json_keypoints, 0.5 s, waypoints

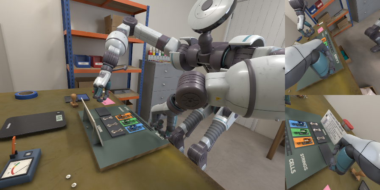R 700 -194 65, 0 0 -100, 77 64 0, 3, tips 24 41 134, 27 76 135, 9 54 93. L 580 179 43, -1 0 -100, -1 100 0, 0, tips 24 -47 134, 27 -67 136, 9 -54 83. Base. Camera 918 526 357, -53 -79 -31, -84 53 9
{"right": {"points": [699.6, -193.9, 185.3, 690.9, -201.7, 65.3, 708.5, -187.0, 65.2], "thumb": [24.0, 41.4, 133.6], "index": [26.6, 75.5, 135.0], "middle": [8.5, 54.1, 92.8]}, "left": {"points": [581.1, 178.3, 162.6, 580.3, 188.8, 42.7, 580.5, 168.8, 42.6], "thumb": [23.7, -46.8, 133.5], "index": [27.5, -66.8, 136.1], "middle": [9.0, -54.4, 82.5]}, "base": [0.0, 0.0, 0.000]}

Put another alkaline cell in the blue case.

{"right": {"points": [699.7, -194.0, 185.3, 691.1, -201.6, 65.3, 708.5, -187.1, 65.3], "thumb": [24.0, 40.8, 133.6], "index": [26.6, 75.5, 134.9], "middle": [8.5, 54.2, 93.0]}, "left": {"points": [599.2, 137.5, 165.4, 593.5, 146.7, 45.5, 604.4, 129.9, 45.3], "thumb": [25.0, -54.7, 129.5], "index": [29.5, -60.1, 131.9], "middle": [9.0, -55.3, 79.0]}}
